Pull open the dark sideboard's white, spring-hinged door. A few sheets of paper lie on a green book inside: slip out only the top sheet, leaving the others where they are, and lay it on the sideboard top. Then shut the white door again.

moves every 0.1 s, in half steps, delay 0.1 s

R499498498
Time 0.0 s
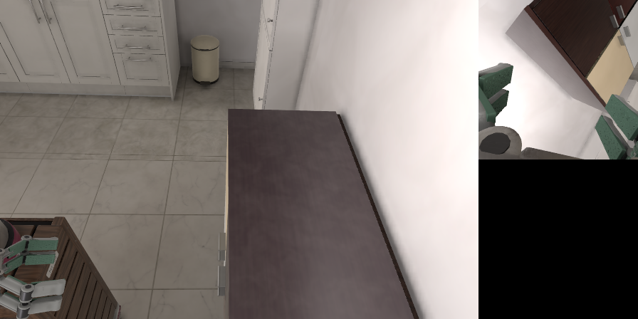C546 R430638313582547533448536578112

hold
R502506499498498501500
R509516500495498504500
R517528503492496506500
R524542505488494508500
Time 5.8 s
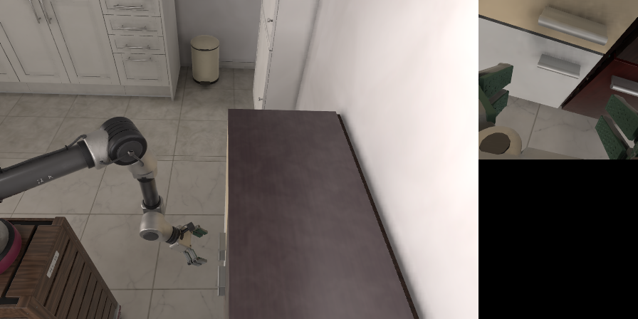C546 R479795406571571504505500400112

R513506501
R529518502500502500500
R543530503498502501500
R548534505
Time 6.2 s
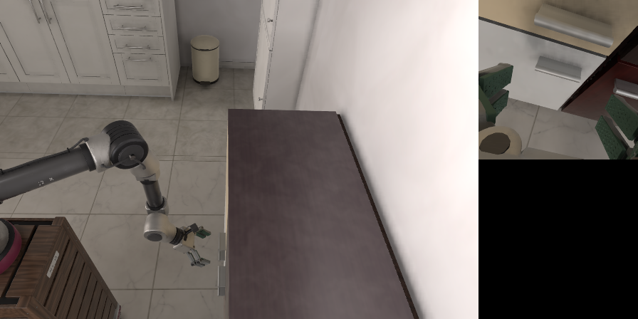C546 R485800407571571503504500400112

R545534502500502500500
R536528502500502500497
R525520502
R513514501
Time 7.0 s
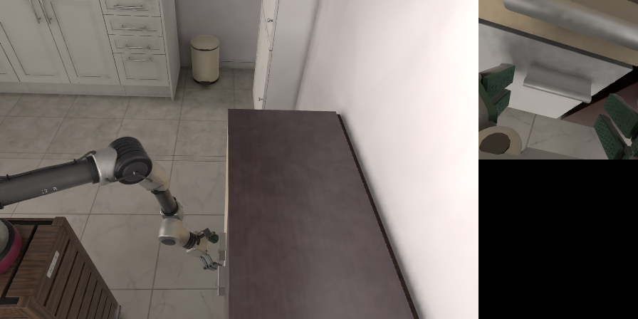C546 R493808407571571502503500400109

R498496501500500500460
R499496498500500500460
R501498493500502500460
R499498494500502500490
R499498494500502500490
R499498494500502500490
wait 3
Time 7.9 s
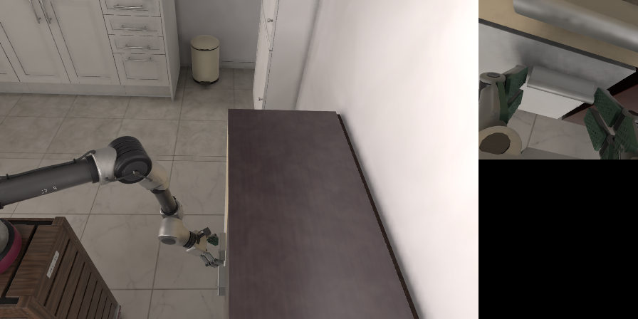C546 R493808408570571502504500400085

hold
R489498494500506500500
R474498496500510500500
R451498502500520500500
R432498509500526500500
R419498519501532502500
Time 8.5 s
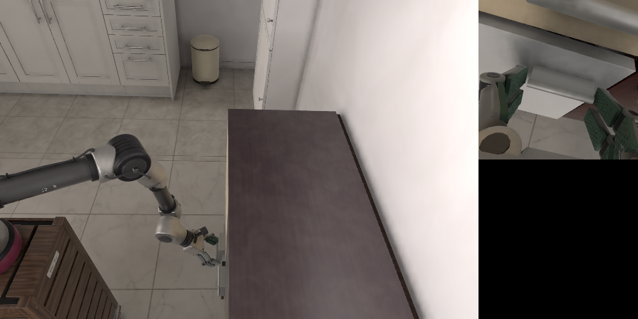C546 R487808409571571496495499400085

R408500526503534501500
R402500535503538501500
R403500543503538501500
R407500551504538505500
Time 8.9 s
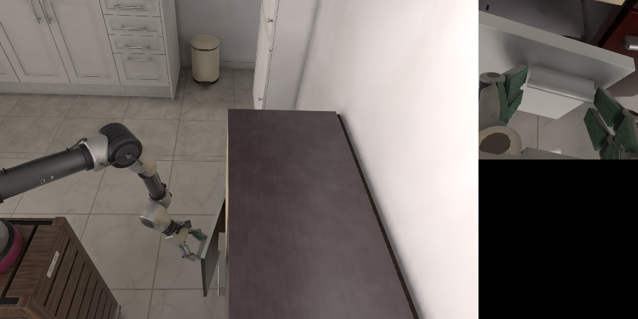C546 R468808415568570477469499405085

R411500555504536505500
R414500563507536506500
R419500569508536507500
R425498573510536508500
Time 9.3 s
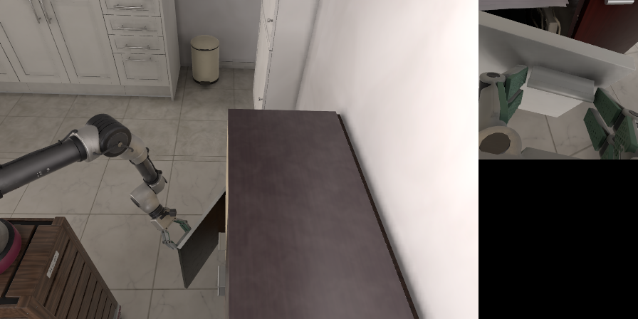C546 R449808427556572460443498418085

R431498577512534508500
R438498582511534506500
R444498586511534506500
R449498591512536503500
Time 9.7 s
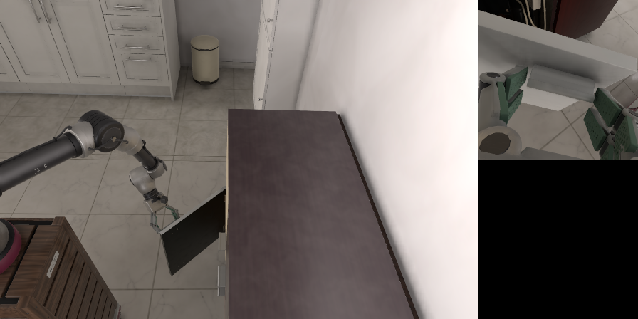C546 R435808444540577450423498436085

R456498592512534503500
R463498593512534501500
R470498590511532500500
R479498575508526499500
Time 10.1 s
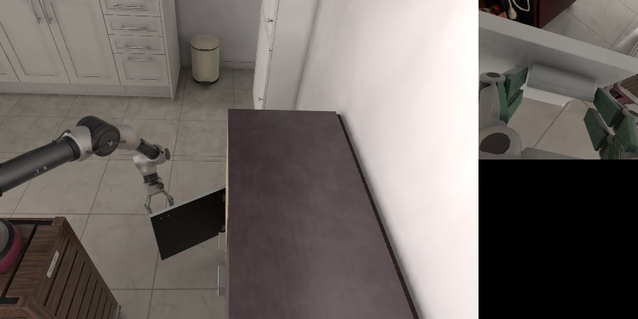C546 R426807464523580445409498459085

R486498557505518498527
R492498532505510498500
hold
hold
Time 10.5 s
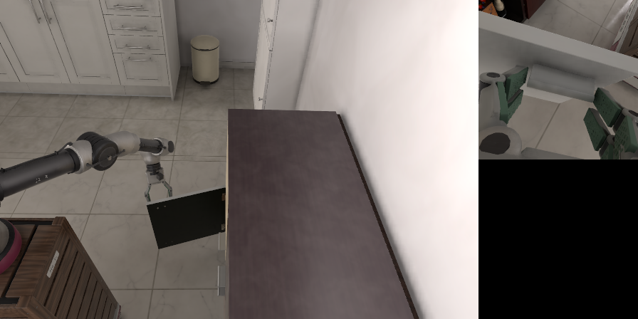C546 R423808474515582444404498471086

hold
hold
hold
hold
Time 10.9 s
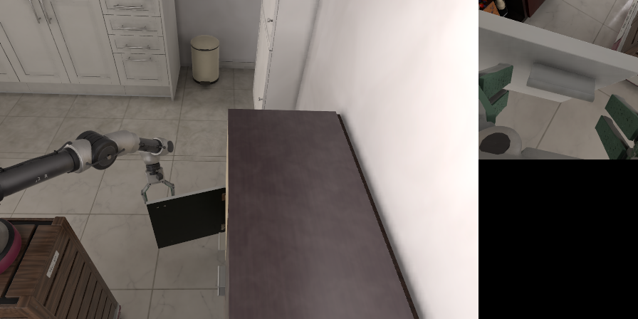C546 R423808474517582445405499470112

R498474501
R497452503
R501430506498496501500
R504422500494492501495
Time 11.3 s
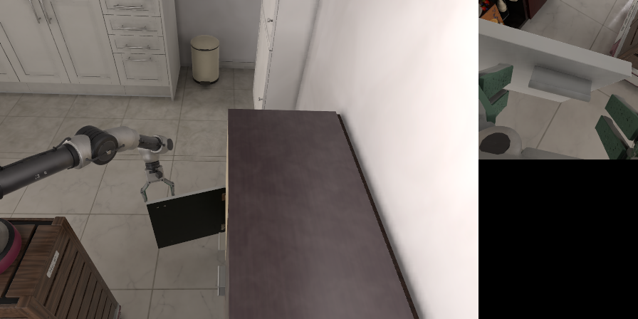C546 R423802475517582445405500469112

R516422491490484502500
R526430480486476502490
R534440469482472504500
R538448463479470503495
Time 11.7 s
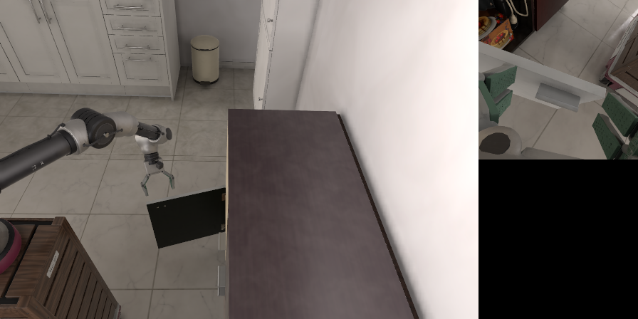C546 R427787472524578442410495457102

R541456460479468503500
R542464457479468503496
R544470456480468505500
R543478454480468505495
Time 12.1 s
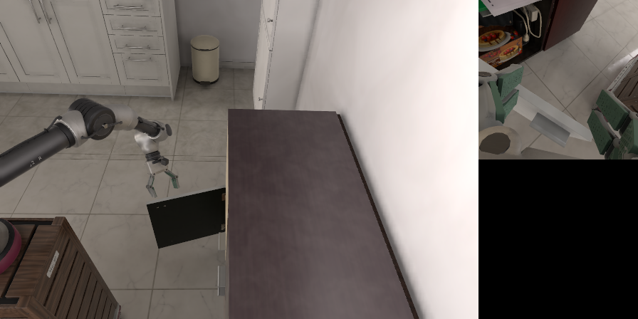C546 R436780463535571439423485439093

R541486455479466503500
R540494453477466504496
R540500453478468505500
R541506455480468505495
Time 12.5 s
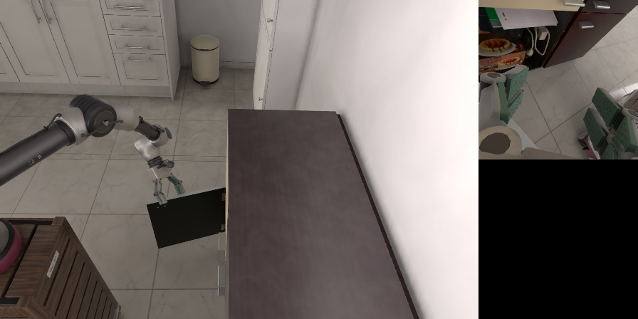C546 R445778454547563439440472425083

R539512456480468505500
R536516458478468505496
R537520459478468505500
R537524459480468505495
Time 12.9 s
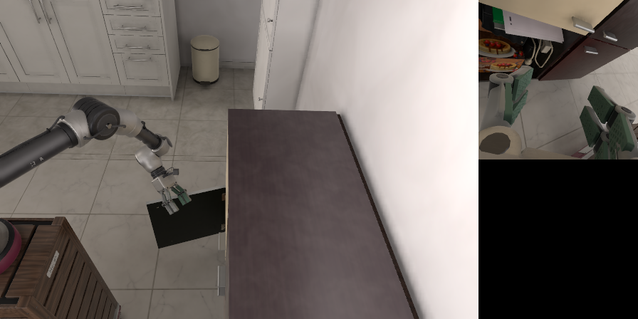C546 R454781445558557442460458418074

R537528459480468505500
R535528460478468505496
R534530463478468505500
R534530463478468505496
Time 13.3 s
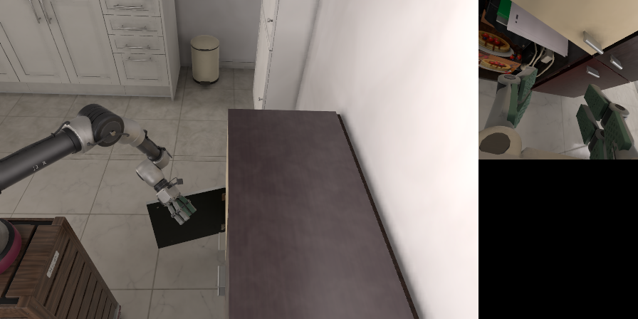C546 R462788436570551450484443419064

R534532463478468505500
R533534466478468505495
R533532466477468504500
R533532466477468502496
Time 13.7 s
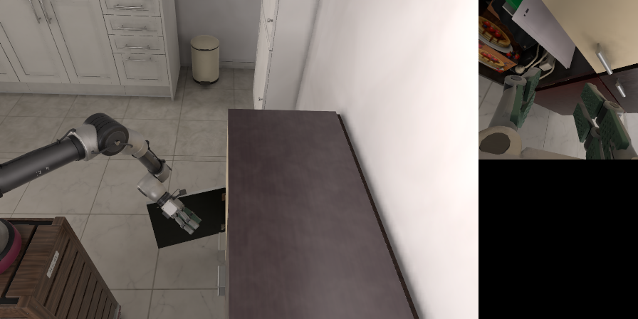C546 R469794429577548458502432427055

R532532468477470502500
R533530470476470500496
R532528473476470500500
R532528475477470497496
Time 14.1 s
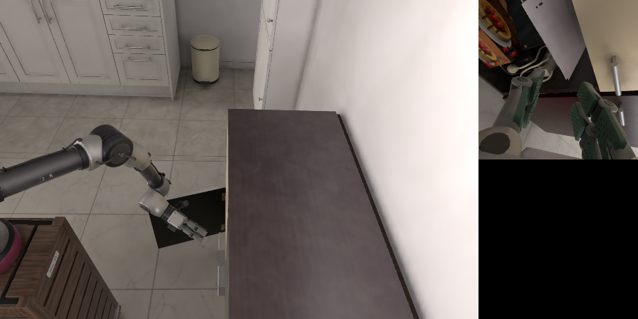C546 R476801423584543468518421442046

R531526477476470495500
R530524480475470494495
R530520484474472492500
R531516486474472492496
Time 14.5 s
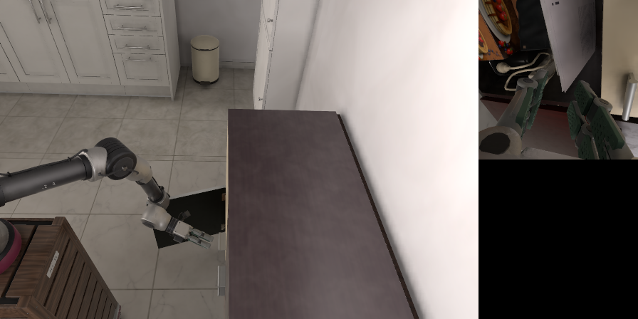C546 R483807419591536480527411462037

R533510490475472489500
R534504493476474486496
R533498496476474485500
R533494496476476485500
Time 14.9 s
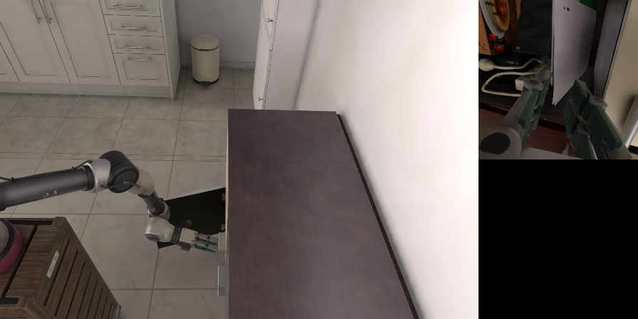C546 R490809417596527492525405484028

R529492496481480487500
R523490498486484489500
R512492497492490493500
R504494498497496497497
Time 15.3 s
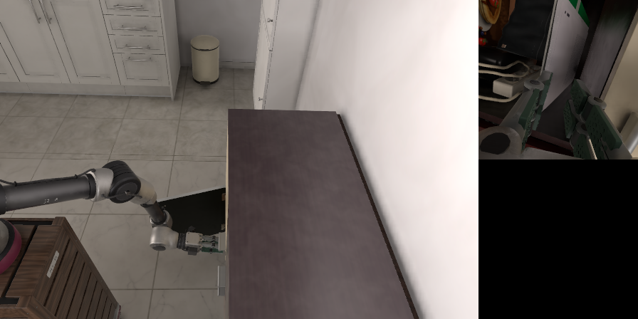C546 R496809417598519502519402500028

hold
hold
hold
hold
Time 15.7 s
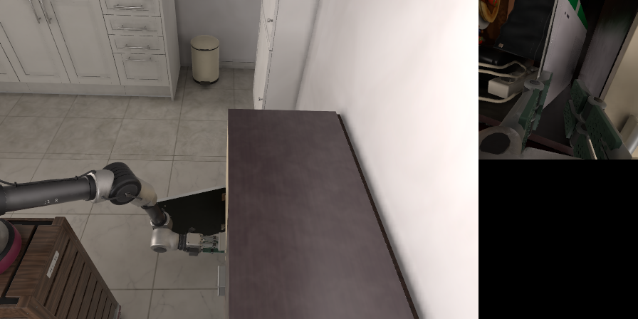C546 R497808417598518503518402501025

hold
hold
R515496495
R533494490
R549494487501500497500
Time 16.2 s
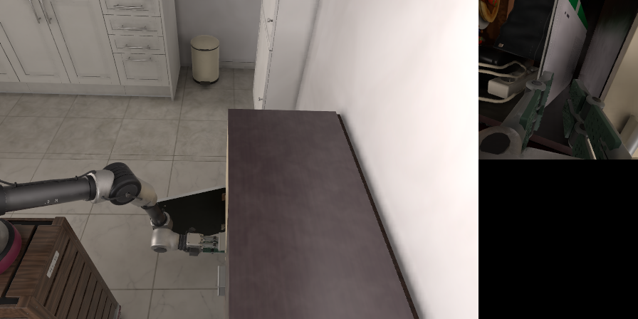C546 R499808416598518503518402501025

R555494486
R553492485
R541492488
R521494493
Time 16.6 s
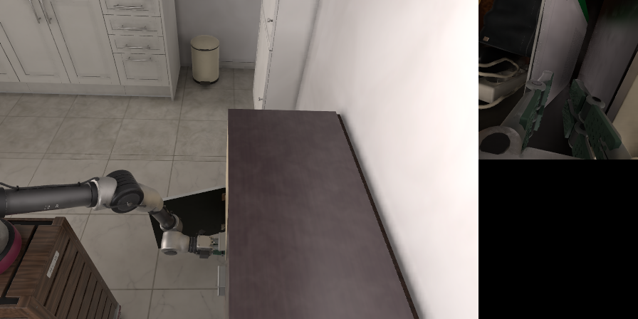C546 R510808414598517503517401500025

hold
hold
R500504500497500499500
R500512500
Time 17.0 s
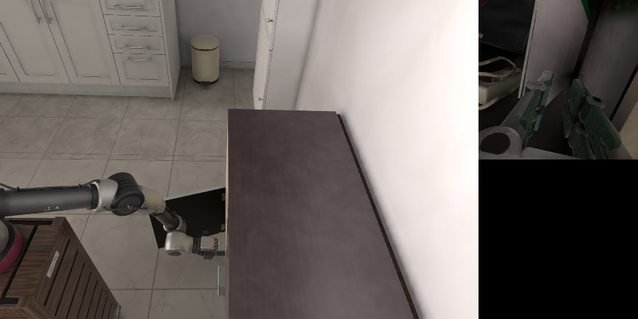C546 R512808413598517503517401500025

R500516500
R497512499
R493508499
R488508499
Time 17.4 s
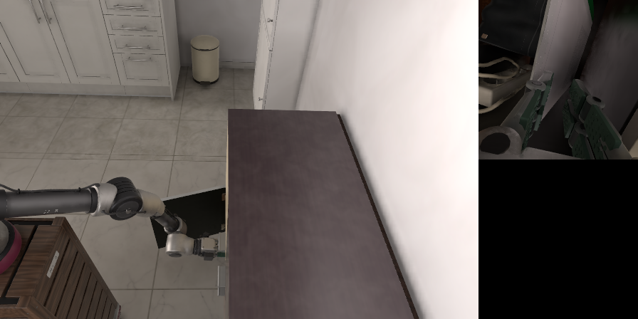C546 R512811413599517503517401501025

R487508499
R488504499
R497500499
R508496499
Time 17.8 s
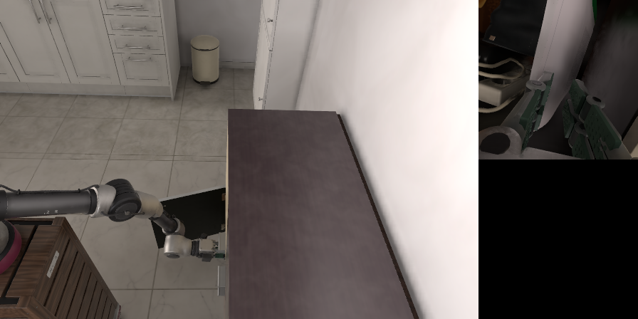C546 R509814413599517503517401501025

R513492499
R511490500
R509488500
R506486499
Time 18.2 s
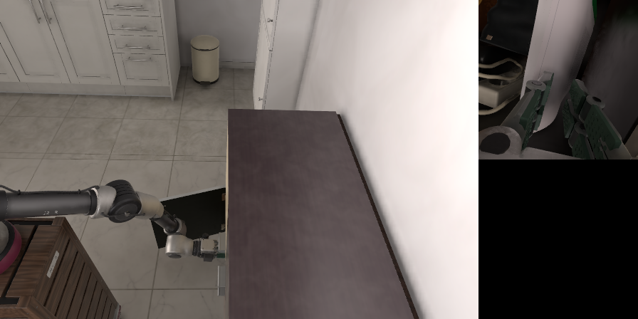C546 R512813413599517503517401501025

R504482498
R499480498
R488484499
R478492499
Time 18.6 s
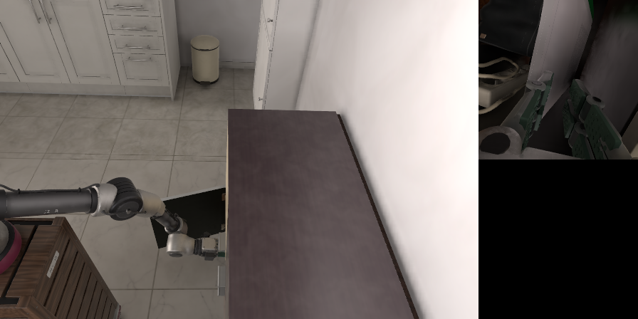C546 R512810413598517503517401501025

R476496500
R478500499
R486500498
hold
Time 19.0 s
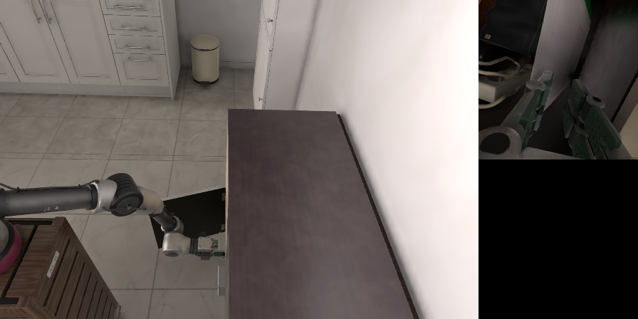C546 R508810413598517503517401502025

hold
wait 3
R498496501
hold
R498496501
